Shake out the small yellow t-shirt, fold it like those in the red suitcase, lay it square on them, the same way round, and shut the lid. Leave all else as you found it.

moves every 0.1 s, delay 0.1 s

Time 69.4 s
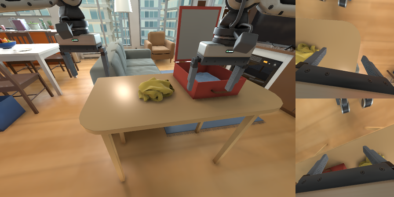C537 R545545321500600500400500502110e600502275 L446542340500600500400500502110e404498283 E501536

hold
R500498500 L500499500
R500494500e500494500 L500494500e500494500
R500489500e500488500 L500488500e500488500
R500484500e500483500 L500484500e500483500
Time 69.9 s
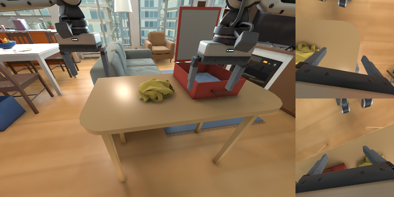C537 R545545321500600500400500502110e600502275 L446542340500600500400500502110e404498283 E501536

R500480500e500481500 L500480500e500481500
R500475500e499478500 L500475500e501478500
R500474500e499478500 L500474500e501478500
R500477500e499479500 L500477500e501479500
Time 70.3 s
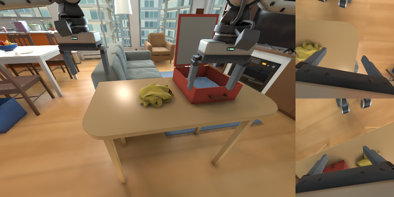C537 R545543321500600500400500502110e600502275 L446540340500600500400500502110e404498283 E501536

R500482500e500481500 L500481500e500481500
R500482500e500481500 L500482500e500481500
R500481500e500481500 L500482500e500481500
R500482500e500481500 L500482500e500481500
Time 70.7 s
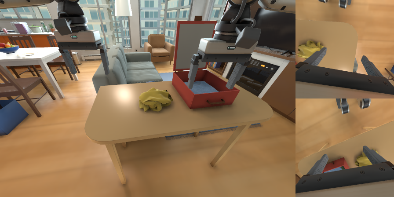C537 R545543321500600500400500502110e600501275 L446540340500600500400500502110e404498283 E501536

R500482500e500481500 L500482500e499481500
R500481500e500480500 L500481500e500480500
R500479500e500480500 L500479500e500480500
R500481500e500481500 L500480500e500480500
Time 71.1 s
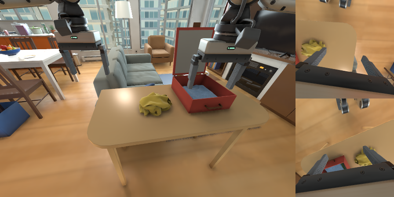C537 R545543321500600500400500502110e599501275 L446540340500600500400500502110e404498283 E501536

R500481500e500481500 L500481500e500481500
R500481500e500481500 L500481500e500481500
R500481500e500481500 L500481500e500481500
R500482500e500481500 L500482500e499481500
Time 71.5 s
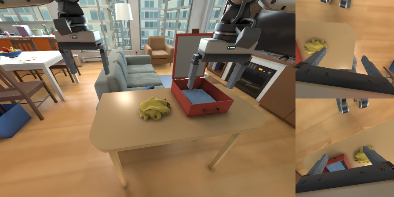C537 R545543321500600500400500502110e600501275 L446540340500600500400500502110e404498283 E501536

R500481500e500480500 L500481500e499480500
R500479500e500479500 L500479500e500479500
R500480500e500480500 L500480500e500480500
R500484500e501482500 L500484500e499482500
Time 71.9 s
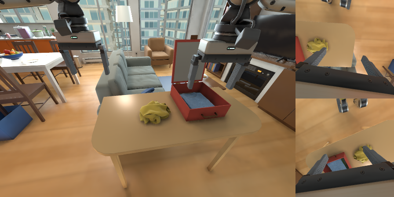C537 R545543321500600500400500502110e600502275 L446540340500600500400500502110e404498283 E501536

R500490500e501486500 L500490500e498485500
R500495500
L500499500
hold
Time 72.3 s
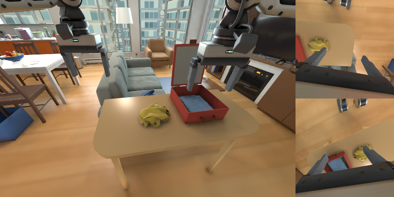C537 R545545321500600500400500502110e600502276 L446542340500600500400500502110e404498283 E501536

R500499500
hold
E500501
E499514
E497539
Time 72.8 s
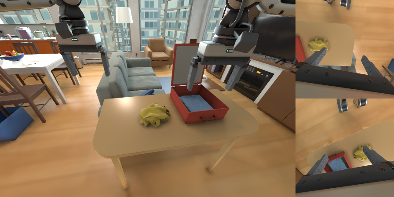C537 R545545321500600500400500502110e600502276 L446541340500600500400500502110e404498283 E501537

E496563
E496571
E497555
hold
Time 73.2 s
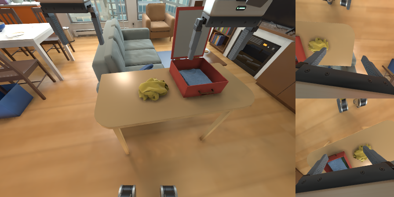C553 R543539324500600500400500500110e599496280 L444536342500600500400500500110e403492284 E500552

hold
hold
hold
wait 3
B505500503
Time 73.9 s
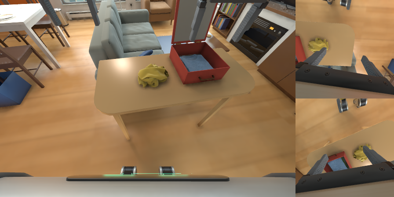C555 R543538325500600500400500500110e599495281 L444535342500600500400500500110e403491284 E500554

B517500509
B532500517
B545501524
R499501503 B554502528
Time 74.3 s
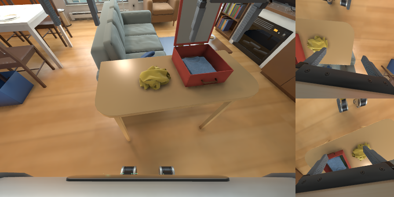C555 R543538325500600500400500500110e598495285 L444534342500600500400500500110e402491286 E500554

B558502530
L499500500 B557501530
B551501528
B542501523
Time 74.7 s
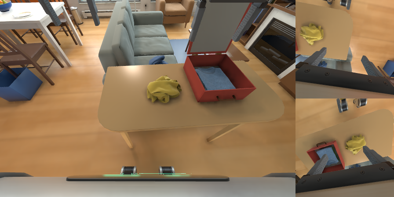C555 R543538325500600500400500500110e598495284 L444535342500600500400500500110e402491285 E500554

B530501517
R501499498 B516500509
L501499498
hold
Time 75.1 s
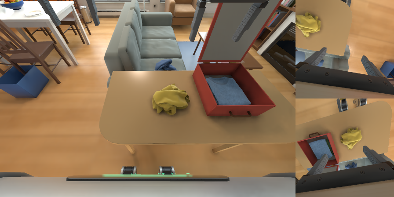C555 R543538325500600500400500500110e599495280 L444535342500600500400500500110e403491283 E500554

hold
hold
hold
R500500500
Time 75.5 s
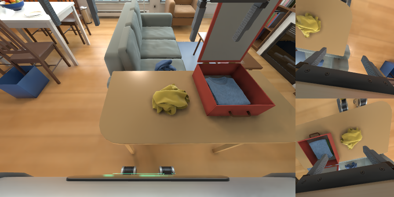C555 R543538325500600500400500500110e599495281 L444535342500600500400500500110e403491284 E500554

hold
hold
R497518500
R494535500
R493542500
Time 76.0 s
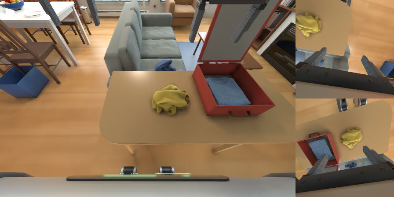C555 R542543325500600500400500500110e599498282 L444535342500600500400500500110e403491284 E500554

R493541500
R492541500e499512507
R492541500e497511508
R493540500e497513509
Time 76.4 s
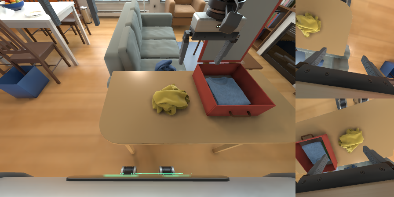C555 R539561325500600500400500500110e599504286 L444535342500600500400500500110e402491284 E500554

R493541500e496515510
R493541500e495516510
R492541500e494516510
R493541500
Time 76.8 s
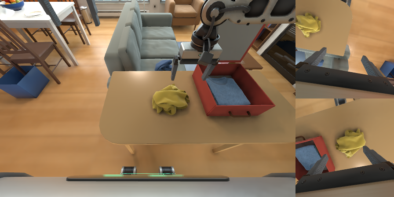C555 R536579325500600500400500500110e596511290 L444535342500600500400500500110e402491284 E500554

R493538500
R496523500
hold
hold
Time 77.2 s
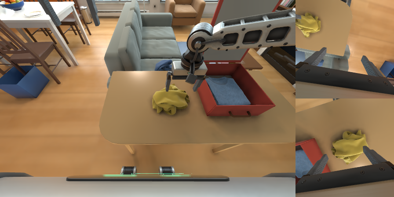C555 R533592325500600500400500500110e594516293 L444535342500600500400500500110e402491284 E500554

hold
hold
hold
R502502502500507500495
R504505505500514500489
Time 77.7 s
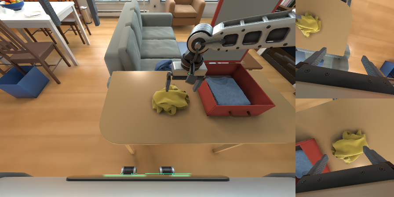C555 R534592325500600500400500501108e595516293 L444535342500600500400500500110e402491284 E500554

R504506505500516500500
R504506505500516500495
R504506505500516500500
R504506505500516500494
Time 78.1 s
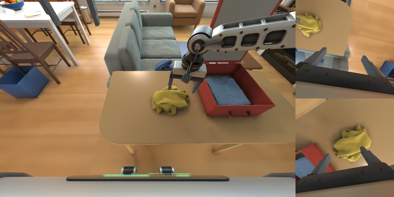C555 R535595327500600500403500525094e595517293 L444535342500600500400500500110e402491284 E500554

R504505505500516500500e498499501
R504505505500516500495
R504505505500515500500
R505506504500515500495
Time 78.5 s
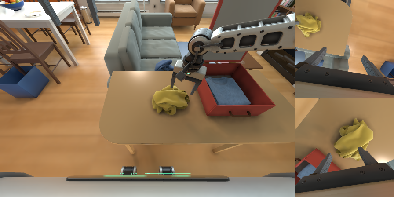C555 R537597330500600500412500548083e594517293 L444535342500600500400500500110e403491284 E500554

R505506505500516500500
R504506505500516500494
R504506505500516500500
R504506505500516500495
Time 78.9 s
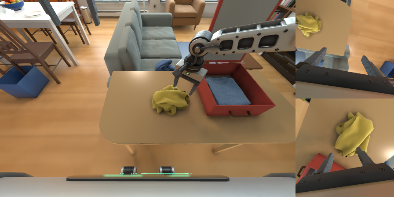C555 R539599332500600500426500567072e595519294 L444535342500600500400500500110e403491284 E500554

R504506505500516500500
R504505505500515500494
R504505505500515500500
R504506505500516500495
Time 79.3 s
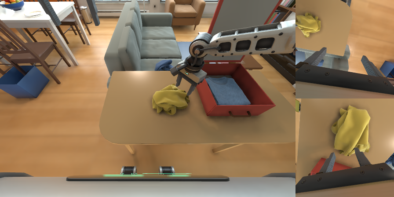C555 R541602334500600500444500583061e594520294 L444535342500600500400500500110e403491284 E500554

R504506505500516500500
R505506505500516500495e497500502
R504506505500516500500
R504505505500515500494
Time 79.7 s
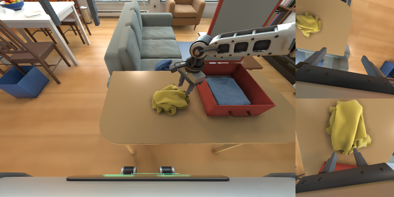C555 R543605337500600500469500595051e594521294 L444534342500600500400500500110e403491284 E500554

R505505504500515500500
R504505505500516500495
R504506505500516500500
R504505505500515500500
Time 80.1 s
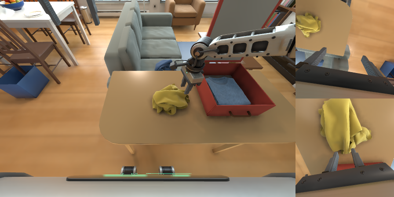C555 R545607339500600499492501600040e594522295 L444534342500600500400500500110e403491284 E500554

R503503503501509500500
hold
hold
hold
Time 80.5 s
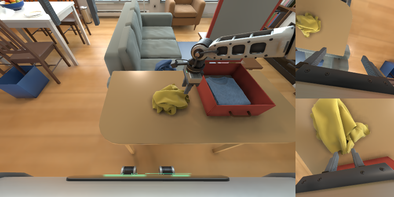C555 R546608339500600500500500600040e594523295 L444534342500600500400500500110e403491284 E500554

R500508500
R500515499499500499497
R499518499
R499518499
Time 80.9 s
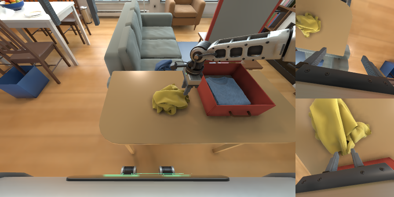C555 R546612339500600499500501600037e592525296 L444534342500600500400500500110e403491284 E500554

R500518499
R500517499
R499510500
hold
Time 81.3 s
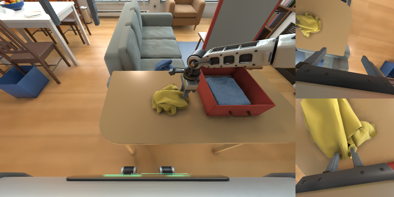C555 R545619339500600499500501600037e591529296 L444534342500600500400500500110e403491284 E500554

R500500500500500500497
R500500500500500500496
hold
R500500500500500500503
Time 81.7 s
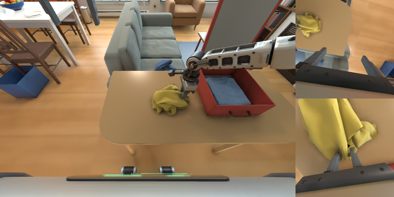C555 R545620339500600499500501600033e591529297 L444534342500600500400500500110e403491284 E500554

hold
hold
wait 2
R500500500500500500490
hold
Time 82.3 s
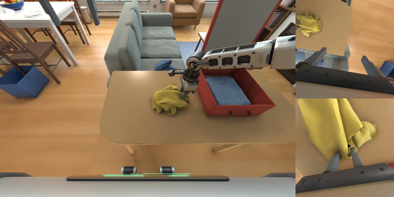C555 R545620339500600499500501600036e591529297 L444534342500600500400500500110e403491284 E500554

hold
hold
R500500500500500500491
hold
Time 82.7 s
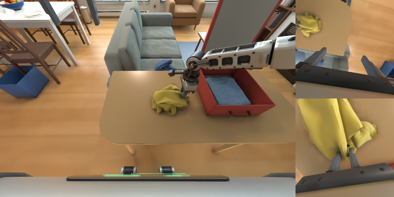C555 R545620339500600499500501600017e591529297 L444534342500600500400500500110e403491284 E500554

hold
hold
R500500500500500500491
hold
hold
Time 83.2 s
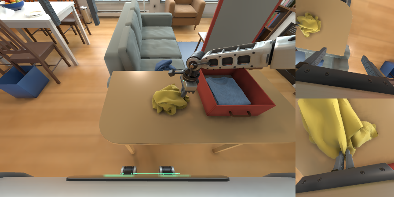C555 R545620339500600499500501600007e591529297 L444534342500600500400500500110e403491284 E500554

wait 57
R498490499
R496480498
R495476498
R495476499
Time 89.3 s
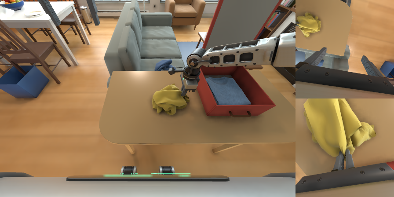C555 R544614338500600499500501600007e592525296 L444534342500600500400500500110e403491284 E500554

R496476499e500485499
R496477498
R495477498
R494475498500499500500
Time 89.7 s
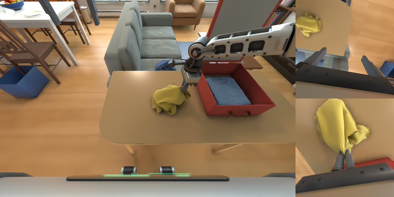C555 R542604338500600499500501600007e593519295 L444534342500600500400500500110e403491284 E500554

R492469496500497500500
R489462494500495500500
R487459493500494500500
R487459493500494500500
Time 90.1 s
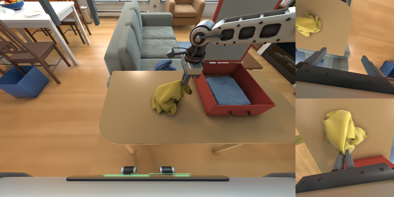C555 R538589336501600500495500600007e593512293 L444534342500600500400500500110e403491284 E500554

R488459493500494500500e497479496
R488458493500493500500e496479496
R487458492500493500500e494481497
R487459492499494500500e493482497
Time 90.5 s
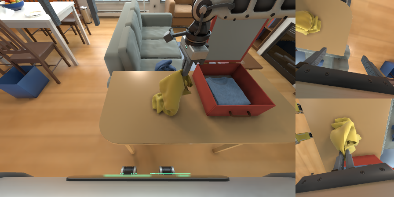C555 R533571332500600500485500599007e591504292 L444535342500600500400500500110e402491284 E500554

R488459493499494500500e492482497
R488459493500494500500e492482496
R488459493500494500500
R487458493500494500500
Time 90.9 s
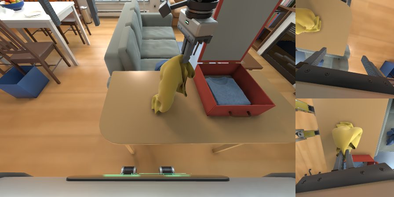C555 R527551329501600500475500597007e587496290 L444535342500600500400500500110e402491284 E500554

R487458493500494500500
R488459493500494500500
R488459493500493501500
R487459493500493500500e485482495
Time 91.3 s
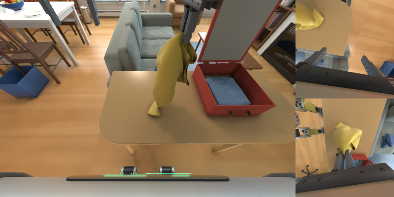C555 R521532326500600500466500594007e582489289 L444535342500600500400500500110e403491284 E500554

R487459493500494500500e483481495
R487459492500494500500e482483495
R488459492499494500500e481483494
R488459493500494500500e478478489
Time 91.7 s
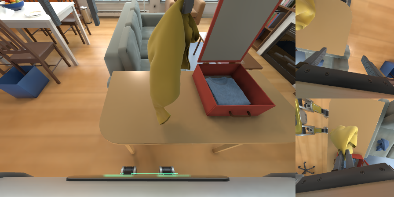C555 R516517323500600500458500591007e574481286 L444535342500600500400500500110e403491284 E500554

R488459493500494500500e476475484
R489462493500494500500e476478485
R493476496e485488491
R498492499500499500500
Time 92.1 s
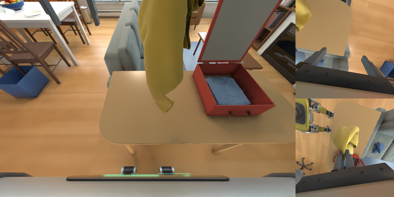C555 R511500320500600500450500587007e565473281 L444535342500600500400500500110e403491284 E500554

hold
hold
hold
hold
